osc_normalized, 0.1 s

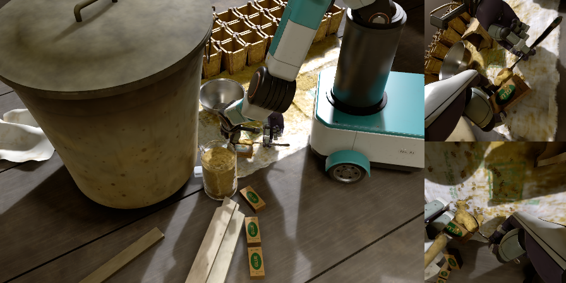R 277 108 50, -6 97 -24, -4 -24 -97, 0, tips 15 41 121, 23 54 121, 6 55 122, -8 29 64, -17 31 56. L 396 147 46, 12 25 -96, -3 97 25, 36, tips 15 -19 122, 24 -71 123, 6 -71 122, -8 -28 65, -16 -31 57. Camera 185 1193 1204, 18 -67 -72, -98 -21 -4

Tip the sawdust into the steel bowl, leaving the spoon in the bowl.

[-0.024, 0.003, 0.044, 0.059, -0.035, -0.003, 1.00, 0.000, 0.000, 0.000, 0.000, 0.000, 0.000, 0.000, 0.000, 0.000, 0.000, 0.000, 0.000, 0.000, 0.000, 0.000, -0.016, 0.002, 0.065, 0.000, 0.000, 0.000, 0.53, 0.000, 0.000, 0.000, 0.000, 0.000, 0.000, 0.000, 0.000, 0.000, 0.000, 0.000, 0.000, 0.000, 0.000, 0.000]
